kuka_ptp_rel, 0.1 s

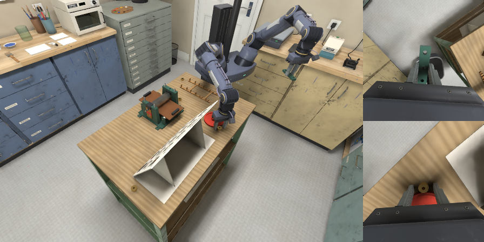R joints 41 53 36 52 -49 78 2, 566 -493 21, 0 0 -100, -21 -98 0, 47. L joints -22 47 19 55 -30 92 21, 535 -3 218, 0 0 -100, -30 -95 0, 23. Torso joints 482. Base. Camera 1018 -1017 777, -58 34 -74, 48 88 4

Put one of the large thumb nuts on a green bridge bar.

R: PTP_REL {A1 0.02, A2 0.09, A3 -0.06, A4 0.02, A5 -0.01, A6 -0.13, A7 0.00}
R: GRIP(15.5)
L: GRIP(14.3)
